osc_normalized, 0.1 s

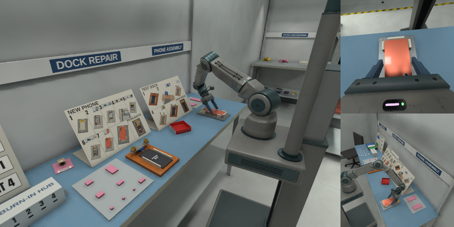R 390 -362 43, -64 10 -76, 15 99 0, 81. Camera 47 947 614, 44 -80 -42, -88 -48 -1

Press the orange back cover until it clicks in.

[-0.006, 0.001, 0.003, 0.000, 0.000, 0.000, 0.26]
